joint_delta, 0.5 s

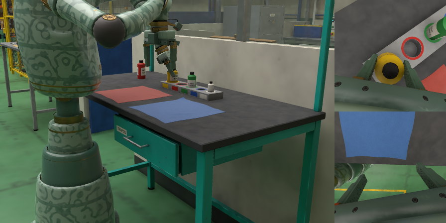R joints 58 53 -53 123 127 -137 68, 385 -247 1060, 1 0 -100, 70 -71 1, 110. L joints -65 138 22 106 45 -22 90, 496 302 936, 45 -14 -88, -30 -95 -1, 56. Torso joints 414. Base. Camera 297 -1559 1242, 8 96 -26, 100 -9 0

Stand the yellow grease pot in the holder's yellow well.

R502500499501502500502500 L487567438476284541746494 B500500500
